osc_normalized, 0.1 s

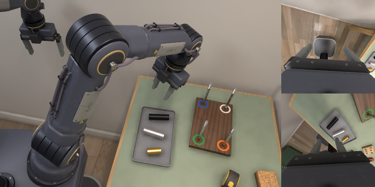R 297 -484 178, -7 24 -97, -69 -71 -13, 48. L 444 -39 193, 0 0 -100, 0 -100 0, 110. Camera -229 -437 827, 62 3 -79, 7 -100 2

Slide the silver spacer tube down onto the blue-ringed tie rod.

[-0.038, -0.002, -0.024, 0.017, 0.027, -0.099, 0.13, 0.000, 0.000, 0.000, 0.000, 0.000, 0.000, -1.00]
